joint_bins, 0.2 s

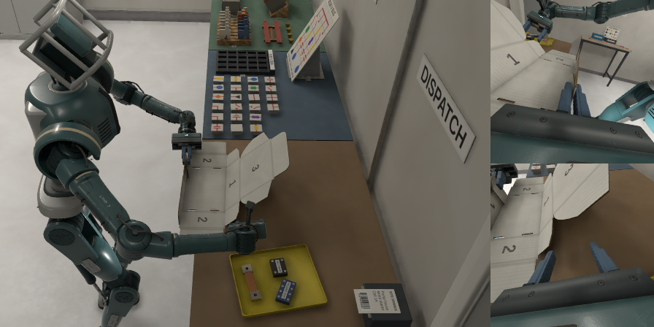R joints 59 51 -65 61 -50 68 -98, 567 -275 957, 19 80 -56, 98 -12 17, 66. L joints 19 43 -41 102 -56 56 -86, 375 56 950, -5 -98 -17, -100 5 0, 6. Torso joints 453. Base. Camera 387 -1314 2125, 11 75 -66, 99 -12 3

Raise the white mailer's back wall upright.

128 128 128 129 128 128 128 154 128 128 128 128 128 128 128 0 128 128 128 128
